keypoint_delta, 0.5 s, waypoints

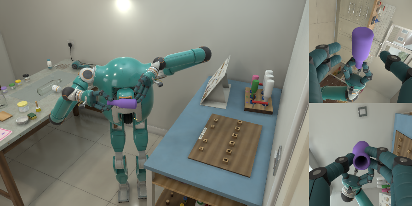R -221 649 1094, 94 2 -34, 1 100 9, 15, tips 0 -16 145, 12 15 146, -12 17 146. L -96 633 1133, -49 38 -78, 0 -90 -44, 65, tips 0 42 145, 12 -41 147, -12 -41 146. Base. Camera 1037, -1 51 86, 100 1 0

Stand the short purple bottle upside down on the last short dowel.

R501500501499513501499484498t500520491i500485494m500479491 L501500501500495498500504501t500500500i500500500m500500500 B508483473
